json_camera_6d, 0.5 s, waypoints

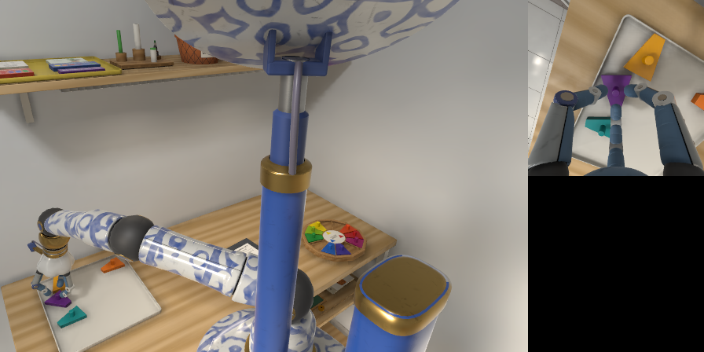R -607 332 1070, -24 85 47, 78 -12 61, 29, tips 0 -22 146, 19 11 147, -19 11 146. Base. Camera 856, 5 -89 -44
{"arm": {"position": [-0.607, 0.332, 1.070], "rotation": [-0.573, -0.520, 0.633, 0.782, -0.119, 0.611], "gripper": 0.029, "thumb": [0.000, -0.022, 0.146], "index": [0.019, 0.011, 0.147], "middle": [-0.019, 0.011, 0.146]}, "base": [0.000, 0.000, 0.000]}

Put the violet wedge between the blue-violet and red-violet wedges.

{"arm": {"position": [-0.609, 0.345, 1.077], "rotation": [-0.573, -0.520, 0.633, 0.782, -0.118, 0.612], "gripper": 0.013, "thumb": [0.000, -0.015, 0.146], "index": [0.012, 0.007, 0.147], "middle": [-0.012, 0.007, 0.146]}, "base": [0.000, 0.000, 0.000]}
